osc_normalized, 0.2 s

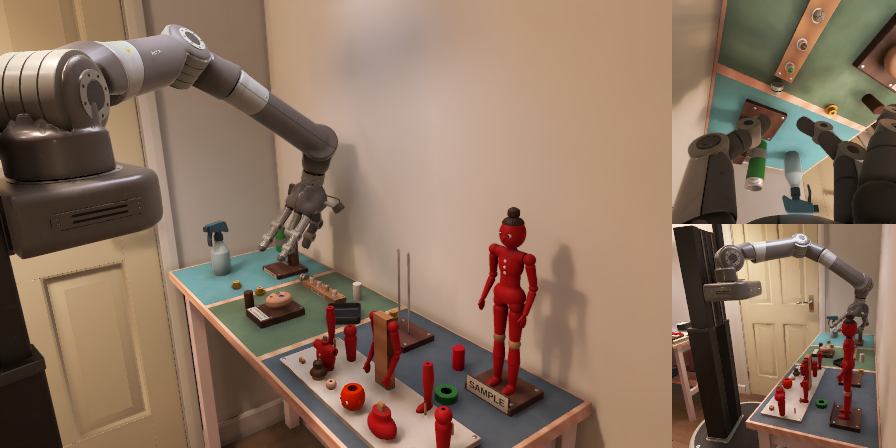R 669 244 810, -11 23 -97, -97 -24 5, 33, tips 0 -30 176, 30 121 160, 0 27 178, -30 125 157. Base. Camera -156 -782 1243, 66 70 -28, 72 -69 -5

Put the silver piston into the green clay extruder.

[0.024, -0.004, -0.076, 0.007, -0.005, -0.085, 0.56, 0.000, 0.000, 0.000, 0.000, 0.000, 0.000, 0.000, 0.000, 0.000, 0.000, 0.000, 0.000, 0.000, 0.000, 0.000]
